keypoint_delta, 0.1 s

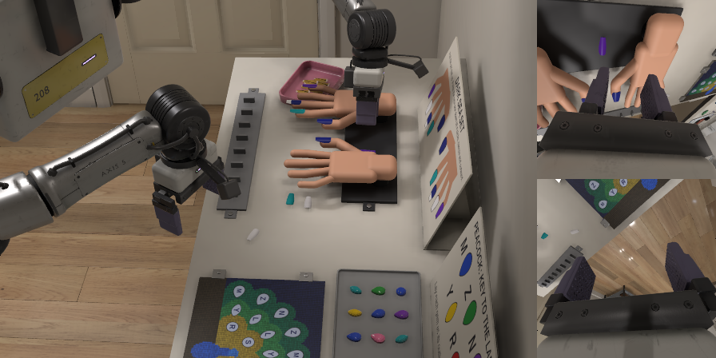R -178 957 1003, 0 100 0, -58 0 -81, 94. L 129 1117 1408, -6 94 -33, -17 -33 -93, 44. Base. Camera 1232, -4 67 74, 100 6 0

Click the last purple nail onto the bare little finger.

R500500500 L495528471515531584507494545 B500500500
